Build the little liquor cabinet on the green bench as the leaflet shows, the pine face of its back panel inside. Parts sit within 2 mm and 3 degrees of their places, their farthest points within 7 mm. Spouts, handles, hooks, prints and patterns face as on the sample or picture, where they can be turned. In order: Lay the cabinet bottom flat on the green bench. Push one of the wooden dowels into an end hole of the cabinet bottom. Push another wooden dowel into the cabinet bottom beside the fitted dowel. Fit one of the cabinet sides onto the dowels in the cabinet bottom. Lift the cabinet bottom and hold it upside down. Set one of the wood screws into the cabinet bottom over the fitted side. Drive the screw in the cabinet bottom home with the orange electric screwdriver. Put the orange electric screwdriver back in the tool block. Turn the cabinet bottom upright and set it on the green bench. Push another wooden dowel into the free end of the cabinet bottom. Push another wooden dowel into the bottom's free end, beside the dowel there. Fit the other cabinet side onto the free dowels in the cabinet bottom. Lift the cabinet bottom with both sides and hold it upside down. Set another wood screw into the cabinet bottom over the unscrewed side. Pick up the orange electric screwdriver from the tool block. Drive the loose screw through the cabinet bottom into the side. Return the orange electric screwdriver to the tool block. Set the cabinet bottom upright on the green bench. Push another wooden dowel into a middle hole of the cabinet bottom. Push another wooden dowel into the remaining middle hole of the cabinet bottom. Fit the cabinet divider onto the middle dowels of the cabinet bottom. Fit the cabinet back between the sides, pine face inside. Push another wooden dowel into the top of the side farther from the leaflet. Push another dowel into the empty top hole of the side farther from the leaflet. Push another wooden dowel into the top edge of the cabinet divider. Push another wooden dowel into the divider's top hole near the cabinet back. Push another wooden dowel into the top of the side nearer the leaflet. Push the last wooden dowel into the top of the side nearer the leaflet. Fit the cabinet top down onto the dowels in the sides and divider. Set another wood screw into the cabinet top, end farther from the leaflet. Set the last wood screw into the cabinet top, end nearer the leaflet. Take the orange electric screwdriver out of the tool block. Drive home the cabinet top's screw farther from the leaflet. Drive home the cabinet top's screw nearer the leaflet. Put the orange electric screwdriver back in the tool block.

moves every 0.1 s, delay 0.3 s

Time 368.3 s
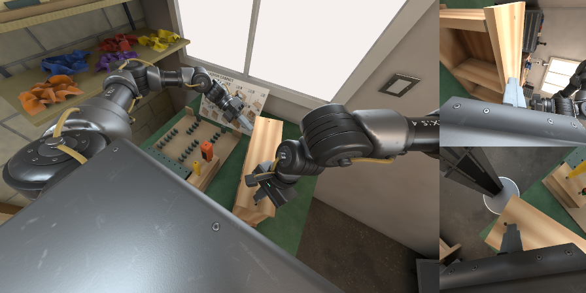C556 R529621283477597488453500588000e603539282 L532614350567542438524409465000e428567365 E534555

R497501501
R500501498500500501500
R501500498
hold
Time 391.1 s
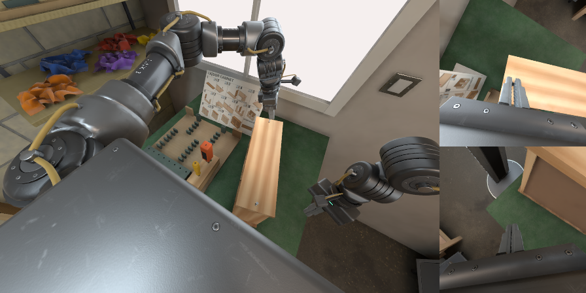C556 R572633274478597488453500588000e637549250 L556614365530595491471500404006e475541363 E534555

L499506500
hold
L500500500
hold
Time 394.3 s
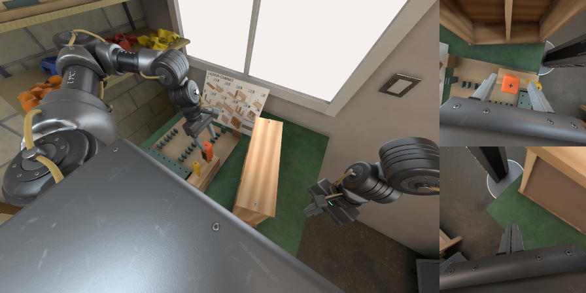C556 R572634274478597488453500588000e637549251 L488624339529594482445500416066e408549358 E534555

L500501500
L499507501
L498514502
L497521501
L499524501500499499500
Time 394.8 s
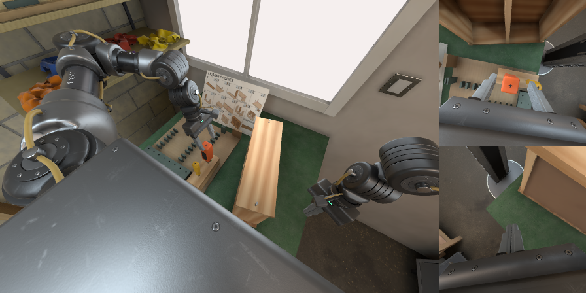C556 R572634274478597488453500588000e636549251 L487625339529594481445500416066e408549358 E534555

L500526500
L500526500
L500526500500500500500
L500526499e503510501
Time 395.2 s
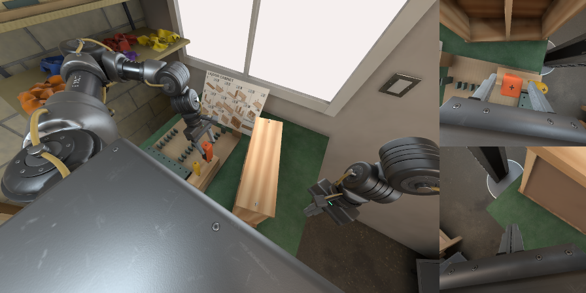C556 R572634274478597488453500588000e636549250 L487634339529594481446500416066e408553358 E534555

L500522500
L500517500
hold
L500503499
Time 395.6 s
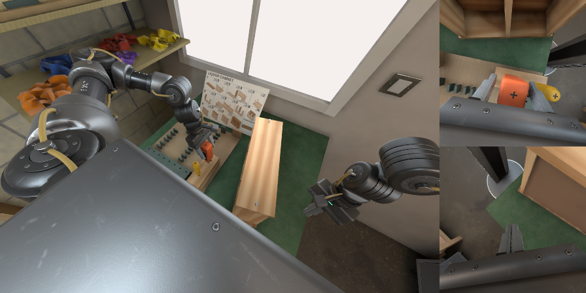C556 R572634274478597488453500588000e636549250 L487644339529594481446500416066e409559358 E534555

L500500500
L500500500500500500460
L500500500500500500460
L500500500500500500460
L500500500500500500460
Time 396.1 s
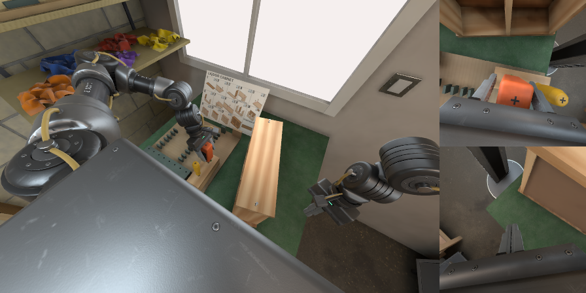C556 R572634274478597488453500588000e636549251 L487648339529594481446500416066e409561358 E534555

L500500500500500500490
L500500500500500500490
L500496500500500500490
L500488500
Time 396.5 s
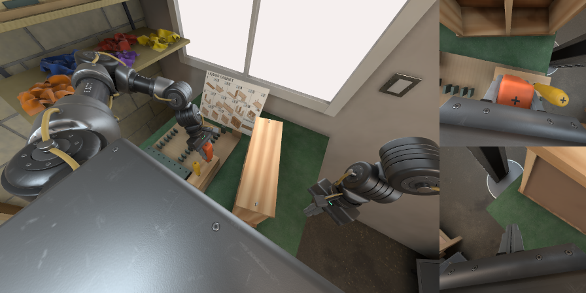C556 R572634274478597488453500588000e636549251 L487648339529594481446500416042e409561358 E534555

L500480500
L500475499
L499470499
L500465500
L502462500500501500500
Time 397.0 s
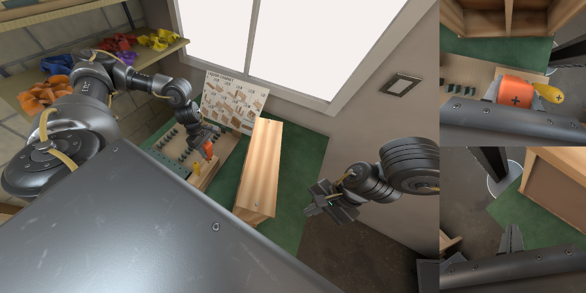C556 R572634274478597488453500588000e636549250 L487644339529594481446500416042e409559358 E534555

L507460499500502499500
L513457497500503497500e505476501
L521451496499505496500
L526447493499506496500
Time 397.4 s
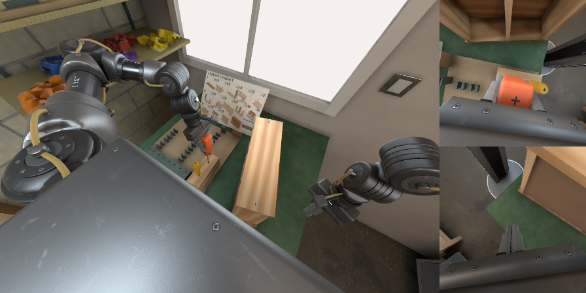C556 R572634274478597488453500588000e636549250 L487631339529594481446500416042e407552358 E534555

L528447491499506496500
L528448488500506496500
L528449485499506497500
L528450480499507497500e526469502
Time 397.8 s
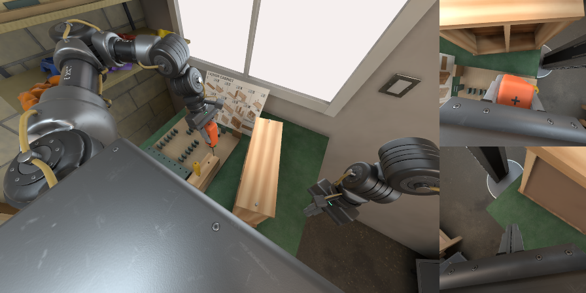C556 R572634274478597488453500588000e636549251 L494612338532592478441502420042e411543359 E534555

L527453476499507497500e528468499
L526456470500508498500
L526458465500508499500
L524463460500508500500
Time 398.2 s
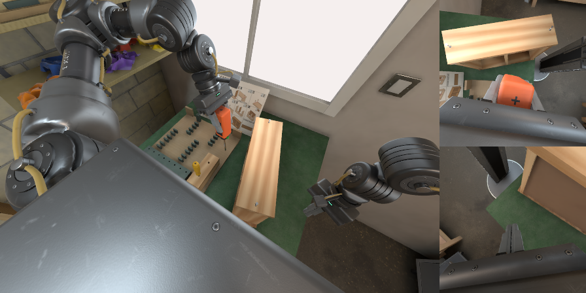C556 R572634274478597488453500588000e636549250 L506591332534590475434504425042e421531361 E534555

L523470456500508500500
L521477451500509501500
L519485447500509502500e546474490
L516494445501508503500
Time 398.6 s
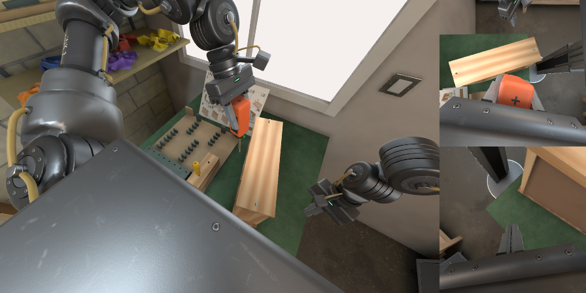C556 R572634274478597488453500588000e636549250 L516574318532590471426505433042e435518360 E534555

L515503444502508503500
L513511446502508503500
L512518450502508504500
L509519461502506504500
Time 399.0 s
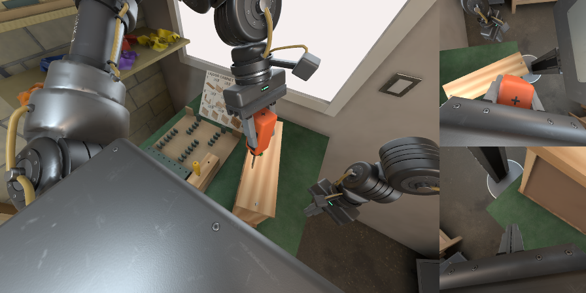C556 R572634274478597488453500588000e636549250 L524567297526591469418504442042e454507356 E534555

L507517472502504503500
L504510484501502501500
hold
hold
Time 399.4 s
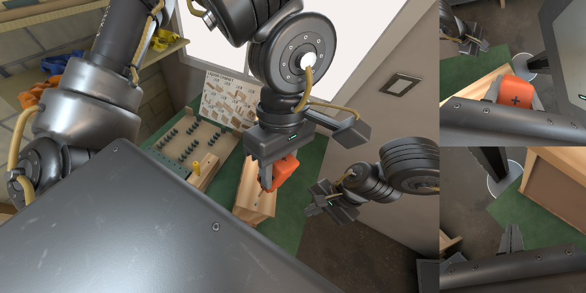C556 R572634274478597488453500588000e636549251 L529574277517594470413501451042e478503349 E534555

hold
hold
L498503504
L497506507
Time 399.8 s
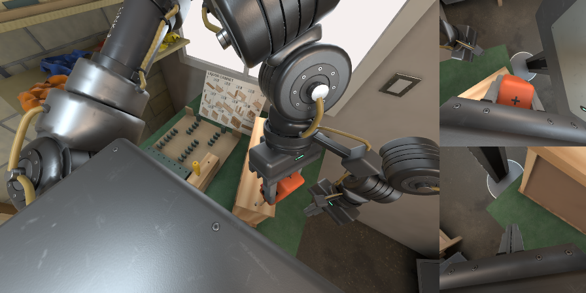C556 R572634274478597488453500588000e636549251 L530577273516594470412500453042e484503346 E534555

L496507507
L497506504
L499506501
L500506500
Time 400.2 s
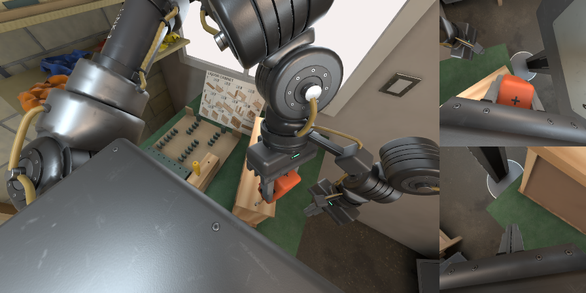C556 R572634274478597488453500588000e636549251 L529578274516594470412500453042e483505348 E534555

L500508500
L500510500
L500509500
hold
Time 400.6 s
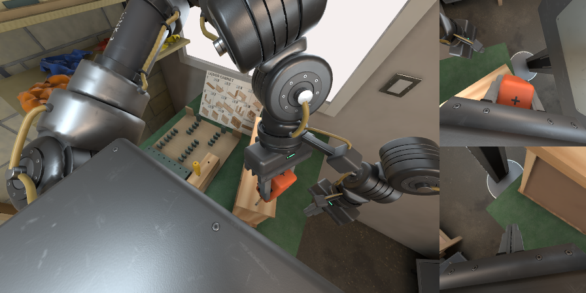C556 R572634274478597488453500588000e637549251 L529580275516594470412500453042e484506348 E534555

L499508501500501501500
L500508501e503502500
Le503502500
hold
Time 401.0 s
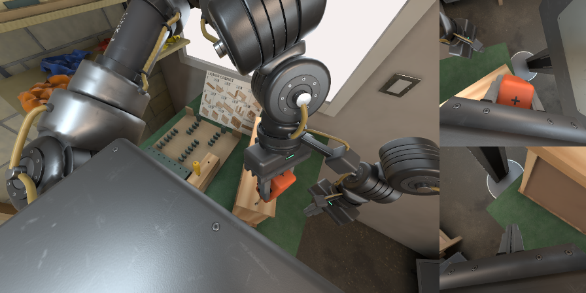C556 R572634274478597488453500588000e637549251 L529580275516594470412500453042e484507349 E534555

hold
hold
hold
L500507500
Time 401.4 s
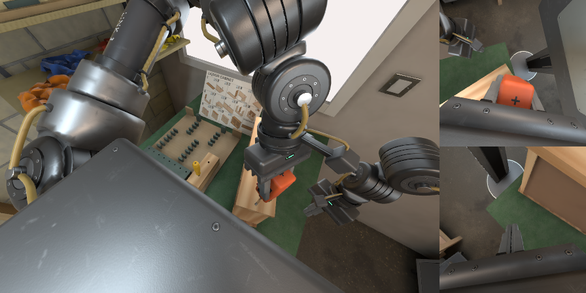C556 R572634274478597488453500588000e636549251 L529581275516594470412500453042e484506348 E534555

L500507500
hold
L500507501
hold
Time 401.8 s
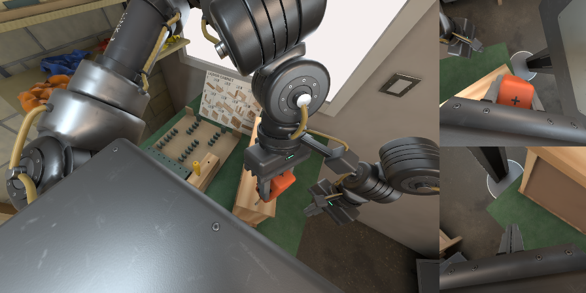C556 R572634274478597488453500588000e636549251 L529581275516594470412500453042e484507348 E534555

L500507501
hold
hold
L500507501
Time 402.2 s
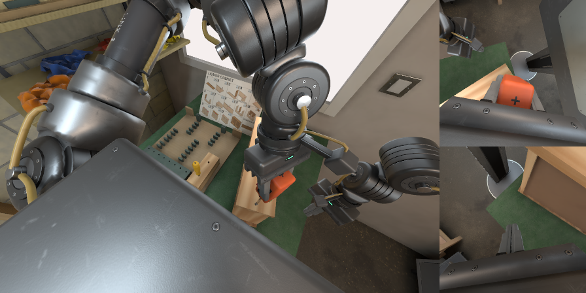C556 R572634274478597488453500588000e636549251 L529581275516594470412500453042e484507348 E534555

hold
hold
L499507501
hold
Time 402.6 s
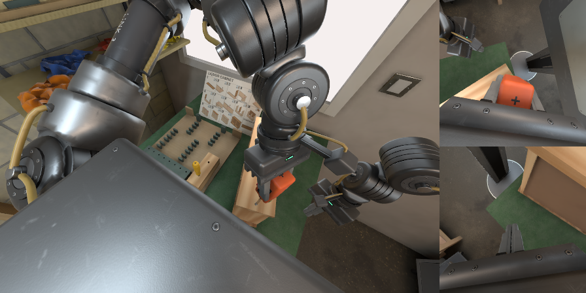C556 R572634274478597488453500588000e636549251 L529582275516594470412500453042e484507348 E534555

L500507500
L500507500
hold
L500507501
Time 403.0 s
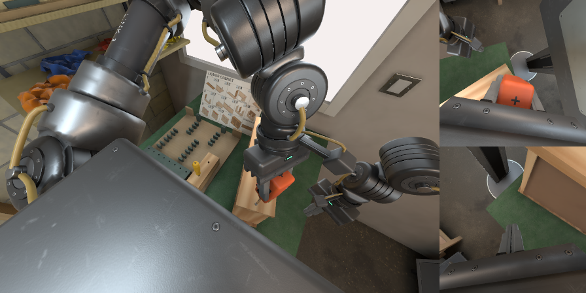C556 R572634274478597488453500588000e636549251 L529582275516594470412500453042e484507349 E534555

hold
L499507501
hold
L500507500
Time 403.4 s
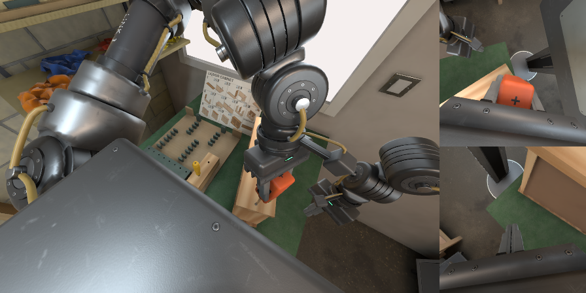C556 R572634274478597488453500588000e636549251 L529582275516594470412500453042e485507349 E534555

L500508500
hold
hold
hold
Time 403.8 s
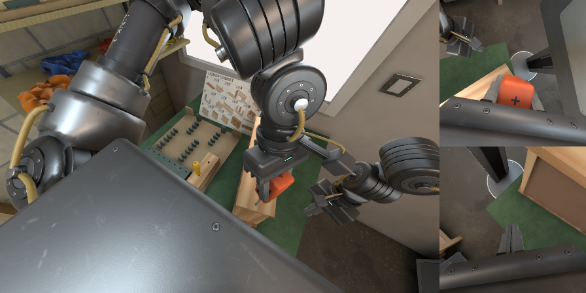C556 R572634274478597488453500588000e637549251 L529582275516594470412500453042e485507349 E534555

hold
L500508501
hold
hold
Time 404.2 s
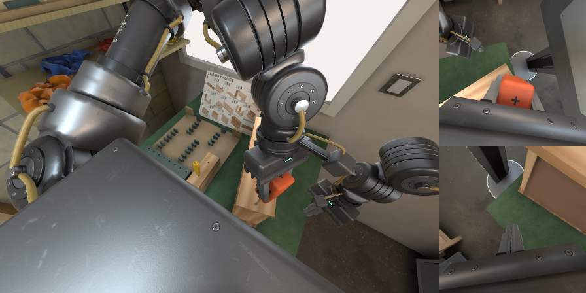C556 R572634274478597488453500588000e636549251 L529583275516594470412500453042e485507349 E534555

hold
L499508501
hold
L499508500
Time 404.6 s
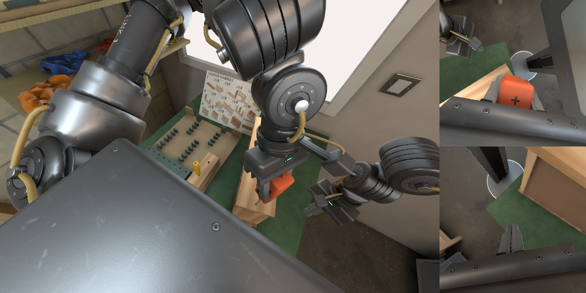C556 R572634274478597488453500588000e637549251 L529583275516594470412500453042e485508349 E534555

L500508500
hold
L500508501
hold
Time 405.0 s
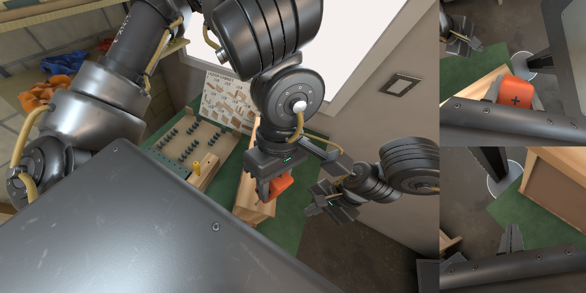C556 R572634274478597488453500588000e637549251 L529583275516594470412500452042e485508349 E534555

L499508501
hold
L500509500
hold
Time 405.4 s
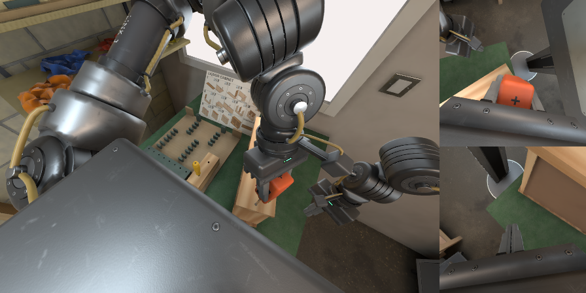C556 R572634274478597488453500588000e636549251 L529583275516594470412500452042e485508349 E534555

hold
L500509501
hold
L499509501
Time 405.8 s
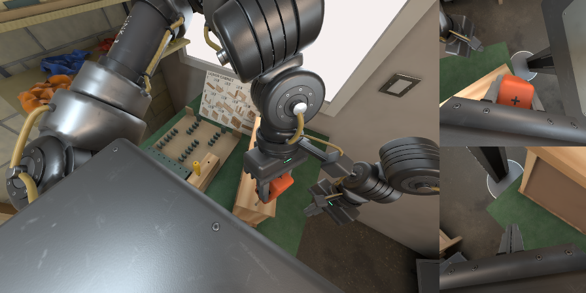C556 R572634274478597488453500588000e637549251 L529583275516594470412500452042e485508349 E534555

hold
hold
L500509500
hold
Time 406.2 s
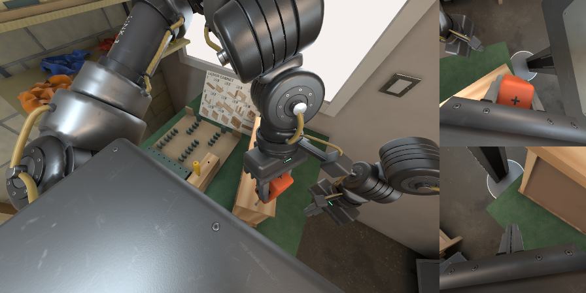C556 R572634274478597488453500588000e637549251 L529584275516594470412500452042e485508349 E534555

L500509501
hold
L499509501
hold
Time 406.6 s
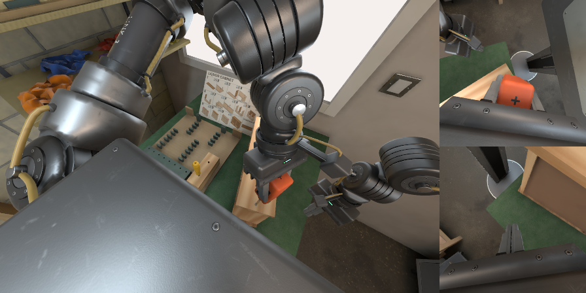C556 R572634274478597488453500588000e637549251 L529584275516594470412500452042e486508349 E534555

L499510500
hold
hold
L500510501
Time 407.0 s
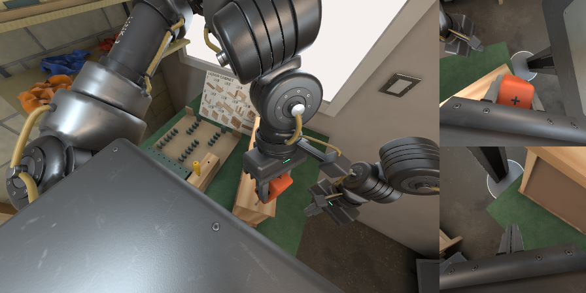C556 R572634274478597488453500588000e637549251 L529584275516594470412500452042e485509349 E534555

hold
hold
hold
L500510500
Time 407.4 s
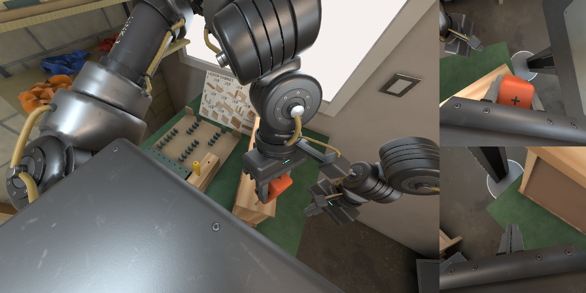C556 R572634274478597488453500588000e637549251 L529584275516594470412500452042e486509349 E534555

hold
hold
L499510501
hold
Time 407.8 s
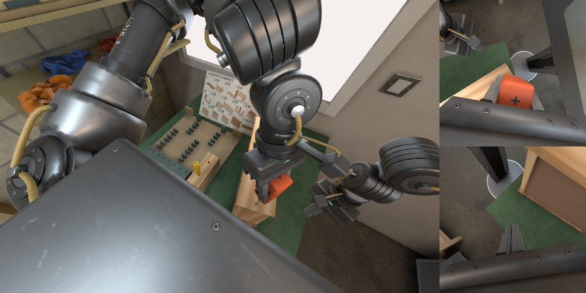C556 R572634274478597488453500588000e637549251 L529585275516594470412500452042e486509349 E534555

L499511501
hold
hold
hold
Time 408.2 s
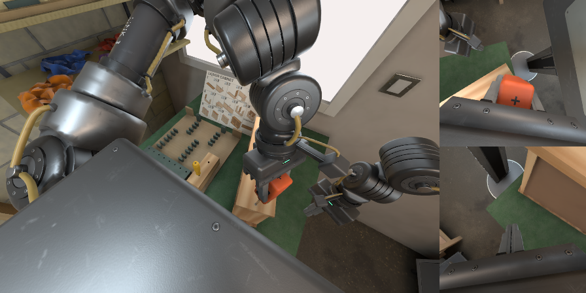C556 R572634274478597488453500588000e637549251 L529585276517594470413500452042e486509349 E534555

hold
hold
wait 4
L500511500
hold
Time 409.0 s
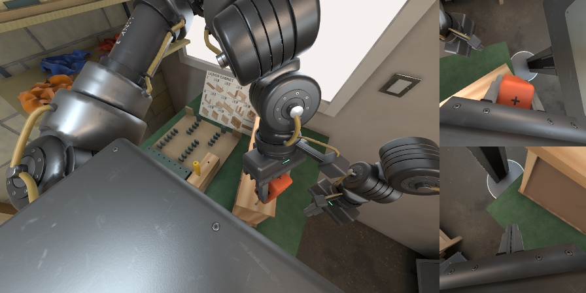C556 R572634274478597488453500588000e637549251 L529585276517594470412500452042e486509349 E534555

hold
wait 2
L499512501
hold
hold
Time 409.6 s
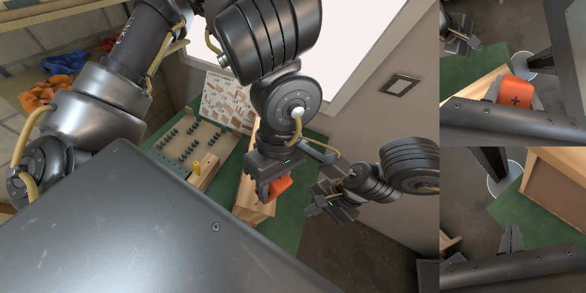C556 R572634274478597488453500588000e637549251 L529585275516594470412500452042e486509349 E534555

hold
hold
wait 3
L500502500
L500491501
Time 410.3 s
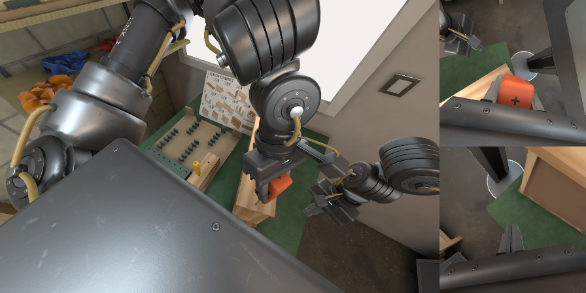C556 R572634274478597488453500588000e637549251 L529585276517594470412500452042e486509349 E534555

L501479504500501501500
L503472509501498500500
L507480521501494500500
L512491535501490500500e479499508
L516499548501488501500e479505511
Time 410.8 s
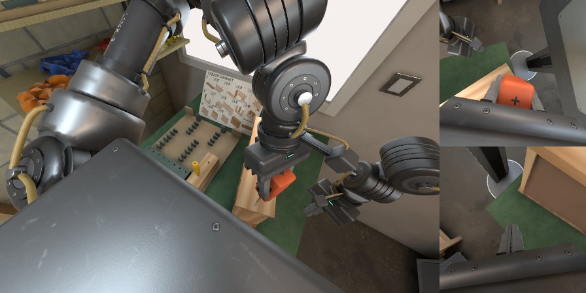C556 R572634274478597488453500588000e636549250 L529579276515594470412499453042e483507348 E534555

L519501554501487501500e481506510
L519500554501487501500e485507509
L518500552501486500500e487505507
L518499551501486500500e489504506
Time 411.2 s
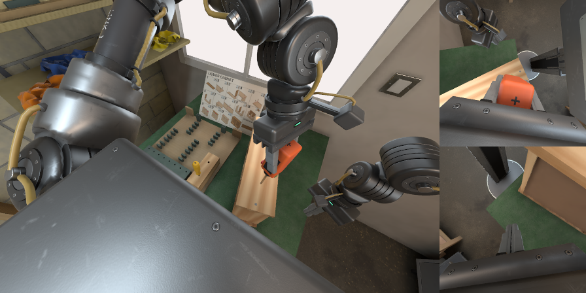C556 R572633274478597488453500588000e636549251 L535576292518595474419499441042e476506351 E534555

L518499552501486499500e492504504
L519499553501486499500e496504503
L519500553501486500500e499504502
L519500554501486500500e503504501
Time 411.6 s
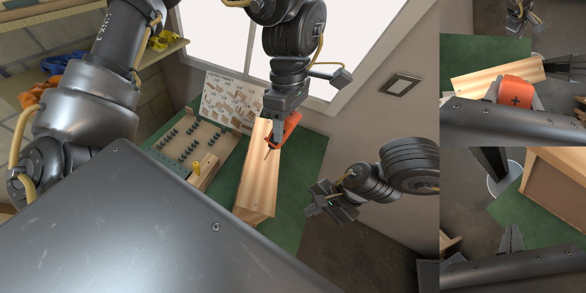C556 R572634274478597488453500588000e636549251 L542576313522595478432499427042e470508354 E534555

L519499552501487499500e505503500
L519498552500487499500e508502499
L518499551500487499500e511503498
L518499550500487499500e513504498
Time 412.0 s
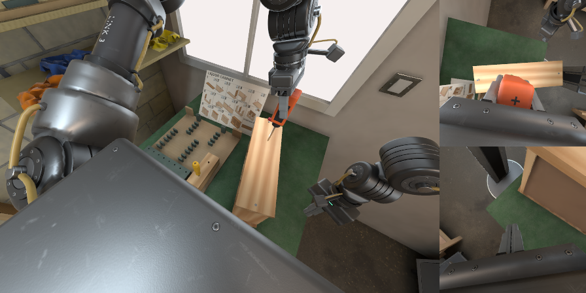C556 R572634274478597488453500588000e636549250 L550576335526595483447499415042e469510355 E534555

L517499546501488499500e515503497
L514499535501490499500e513501496
L509499523501493499500
L505498510
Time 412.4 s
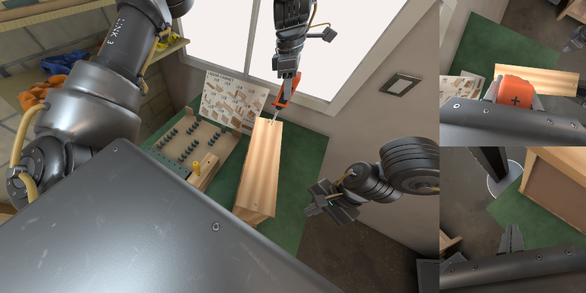C556 R572634274478597488453500588000e636549250 L557576356530594487463499407042e473512355 E534555

hold
hold
hold
hold
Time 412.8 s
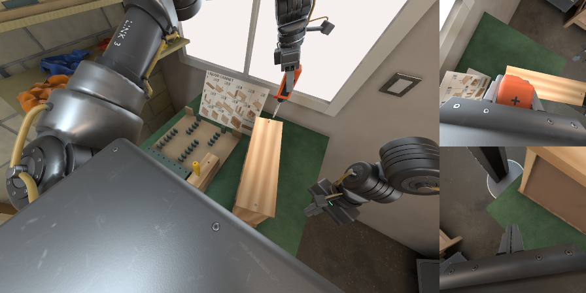C556 R572634274478597488453500588000e636549250 L560576364532594490470500405042e478512353 E534555

L496502501
L493505501
L492506501
L494506501
